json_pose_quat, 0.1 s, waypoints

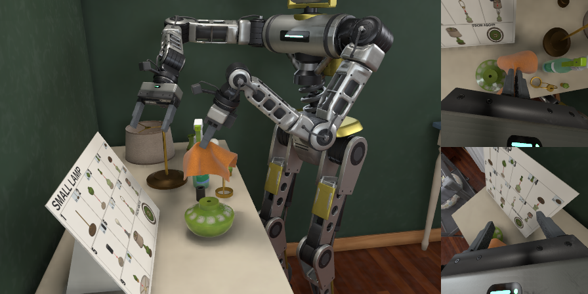R 591 -74 287, 60 33 -73, 48 -88 0, 88. L 468 8 229, 29 -35 -89, -77 -64 0, 5. Base. Camera 1020 807 570, -57 -75 -34, -79 61 -2
{"right": {"position": [0.591, -0.074, 0.287], "rotation": [0.092, -0.901, -0.232, -0.354], "gripper": 0.088}, "left": {"position": [0.468, 0.008, 0.229], "rotation": [0.100, 0.881, -0.411, 0.214], "gripper": 0.005}, "base": [0.000, 0.000, 0.000]}

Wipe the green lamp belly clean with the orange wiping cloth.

{"left": {"position": [0.503, 0.022, 0.187], "rotation": [0.103, 0.877, -0.408, 0.230], "gripper": 0.000}, "base": [0.000, 0.000, 0.001]}
